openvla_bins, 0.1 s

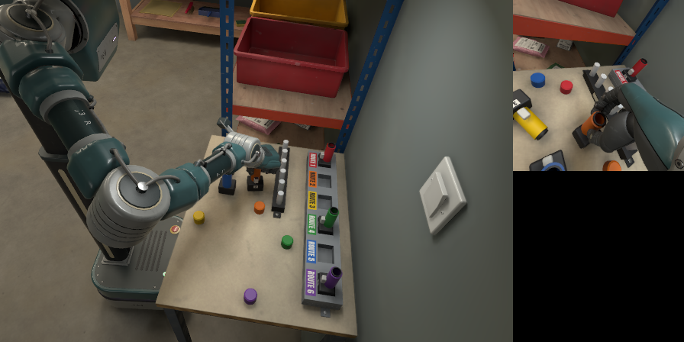R 3 -6 946, -19 51 84, 80 -42 44, 21, tips 15 27 124, 24 63 125, 6 62 125, -10 41 64, -21 39 58. Base. Camera 786, 7 -66 -75

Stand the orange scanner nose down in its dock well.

130 124 123 127 132 134 14 128 129 128 128 126 128 128 126 128 128 128 127 128 128 128 128 128 128
